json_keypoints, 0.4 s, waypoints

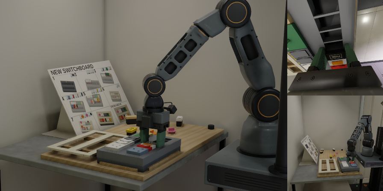R 355 213 73, 0 1 -100, -100 0 0, 48. Base. Camera -374 1537 504, 49 -85 -18, -86 -50 1
{"arm": {"points": [355.2, 212.4, 193.0, 389.1, 213.1, 73.0, 321.3, 213.2, 73.0]}, "base": [0.0, 0.0, 0.000]}

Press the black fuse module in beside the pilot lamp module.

{"arm": {"points": [355.1, 212.7, 178.9, 384.1, 213.2, 58.9, 326.2, 213.2, 58.9]}, "base": [0.1, 0.0, 0.000]}
